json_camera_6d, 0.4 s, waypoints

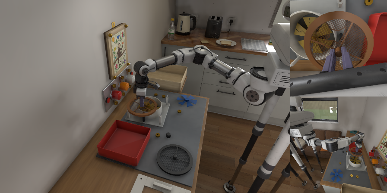R -18 40 1100, 0 82 57, -10 57 -81, 16. Base. Camera 798, 0 -82 -57
{"arm": {"position": [-0.018, 0.040, 1.100], "rotation": [0.995, 0.054, -0.080, -0.096, 0.572, -0.814], "gripper": 0.016}, "base": [0.000, 0.000, 0.000]}

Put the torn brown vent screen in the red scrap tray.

{"arm": {"position": [-0.067, 0.098, 1.015], "rotation": [0.867, 0.282, -0.411, -0.499, 0.496, -0.711], "gripper": 0.000}, "base": [0.000, 0.000, 0.000]}
